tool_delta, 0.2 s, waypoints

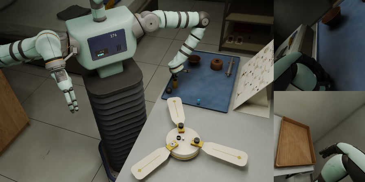R -282 602 637, 0 100 0, 37 0 -93, 81, tips 13 -10 103, 18 89 104, 3 90 105. L 147 1105 1310, 0 100 0, 6 0 -100, 21, tips 13 -21 104, 18 -55 105, 3 -54 105. Base. Camera 1938, -6 67 74, 100 10 0

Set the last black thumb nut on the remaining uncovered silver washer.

R500500500500500500500 L500501487500500500484t501485496i500510497m501506498 B500500500
